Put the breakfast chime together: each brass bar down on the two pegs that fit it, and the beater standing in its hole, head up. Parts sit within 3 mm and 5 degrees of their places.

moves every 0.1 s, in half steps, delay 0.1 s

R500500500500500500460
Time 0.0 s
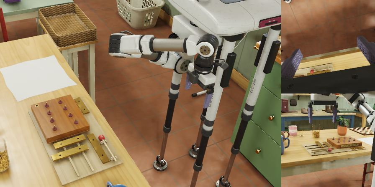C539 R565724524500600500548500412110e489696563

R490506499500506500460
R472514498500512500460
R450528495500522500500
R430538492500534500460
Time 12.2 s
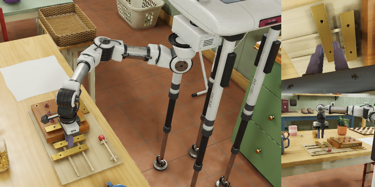C539 R443776507500600499452501587020e469721594

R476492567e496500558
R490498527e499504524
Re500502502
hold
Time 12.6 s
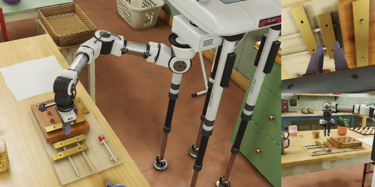C539 R439774518500600499452501588020e468719604

hold
R503510484500500500523
R508522468500498500500
R511534453
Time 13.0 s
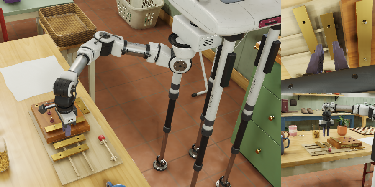C539 R440775515500600499451501587020e468720603

R513538445500498500500
R511532453
R508520466500498502500
R503510484
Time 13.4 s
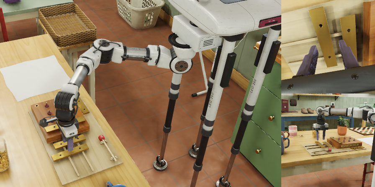C539 R442782505500600499450501587043e469724593

hold
hold
hold
R508514504500500498500
R512528507
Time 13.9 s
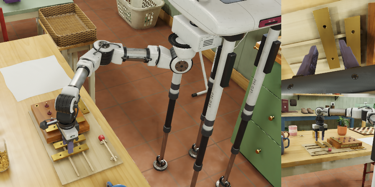C539 R442783504500600499450501587043e469725592

R510536507
R504536502
R502526500
R500512500
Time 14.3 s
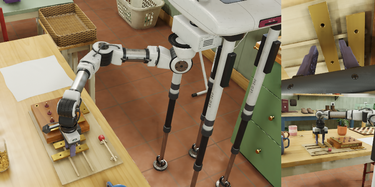C539 R444790505501600499450501587043e468728593

hold
R500500500
R500500500500500500477
hold
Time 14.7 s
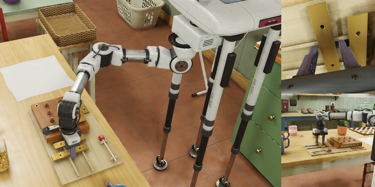C539 R444791505501600499450501587043e468728593

hold
hold
hold
hold
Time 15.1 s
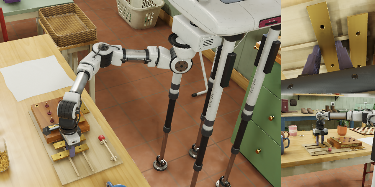C539 R444791505501600499450501587030e468728593

R500496500
R500480500
R500458500
R498428504
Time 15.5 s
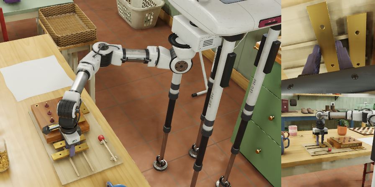C539 R444789505501600499450501587030e468728593

R495414512
R483432545
R471464578500502500500
R464486596
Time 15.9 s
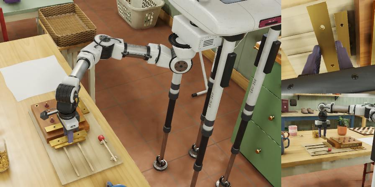C539 R440774515500600499450501587030e468719601

R464494598
R466498600
R466500600502502500500
R466500592
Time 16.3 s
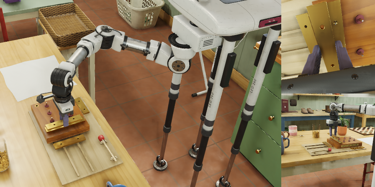C539 R434774533500600499451501587030e469719615

R471502580
R481512553
R490520525
R498516508
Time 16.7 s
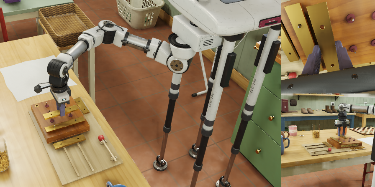C539 R428776548500600499451501587030e471719627

hold
hold
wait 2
R500500500498502500500
R500504500498502502500
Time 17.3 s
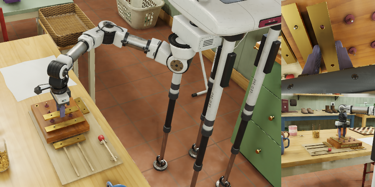C539 R428777548500600500451500587030e471720628

R500508500
R500510500
R500510500
R502508500
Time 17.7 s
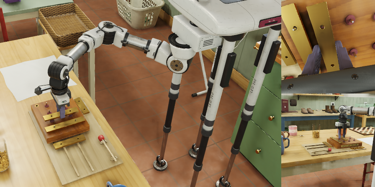C539 R428779548499600499452501588030e471721629

R502508500
R500508500
R500508500
R500506500
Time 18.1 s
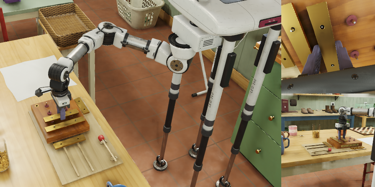C539 R428782548499600499452501588030e471722629

R500504500
R500504500500500500510
R500502500500500500508
hold
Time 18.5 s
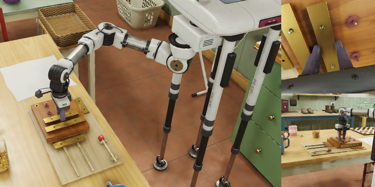C539 R428783548499600499452501588030e471723629

hold
hold
hold
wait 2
R500484500
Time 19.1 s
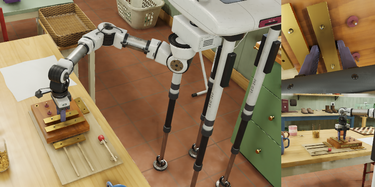C539 R428783548499600499452501588038e471723629

R502466496500500500497
R507456480e499486486
R514460461
R524478437
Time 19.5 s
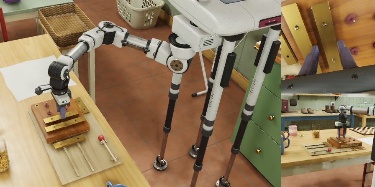C539 R429777547499600499452501588038e471721628

R531494420
R533502412
R531506414
R526522429500500498500
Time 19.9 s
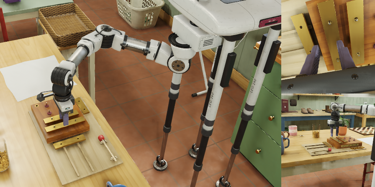C539 R435774531500600499452501588035e469719615

R519538447
R512540471
R505530488
R500514498
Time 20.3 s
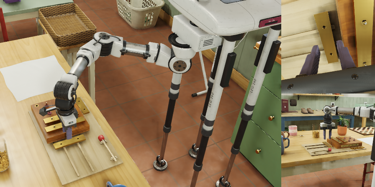C539 R439781519501600500452501588035e468722605

R500504500
hold
hold
R506514504
R512530507
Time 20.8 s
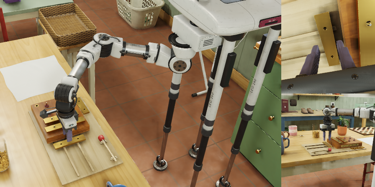C539 R439783519501600499452501588035e468723605

R510538505
R502536502
R500526500
R500512500
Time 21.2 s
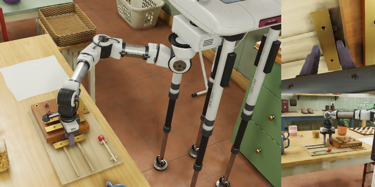C539 R441790520500600499452501588035e467727607

hold
R500500500
R500500500500500500485
hold
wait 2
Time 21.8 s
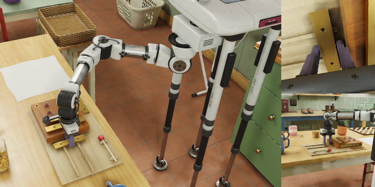C539 R441791520501600499452501588035e467727606

hold
hold
R500490500
R500472500
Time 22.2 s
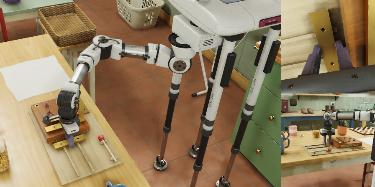C539 R441791520501600499452501588030e467727606

R500444502
R498418504
R487422523
R473448556
